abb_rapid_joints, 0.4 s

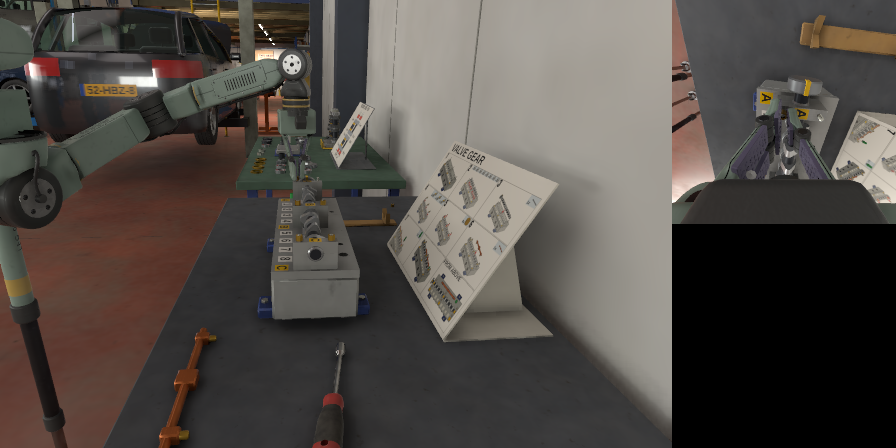R joints -69 107 76 77 76 107 70, 722 272 182, 1 0 -100, 99 14 1, 6. Torso joints 601. Base. Camera 729 -797 418, 8 94 -33, 100 -8 2
MoveAbsJ [-69.2,106.8,75.5,76.7,76.3,107.0,70.5], vmax, fine, tool0;
g_MoveTo 6.1;
Set_torso [601.5];
Set_base [0.0,0.0,0.0];

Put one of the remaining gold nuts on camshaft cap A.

MoveAbsJ [-69.3,107.1,75.9,77.0,75.9,106.7,124.4], vmax, fine, tool0;
g_MoveTo 0.0;
Set_torso [600.6];
Set_base [0.0,-0.1,0.0];
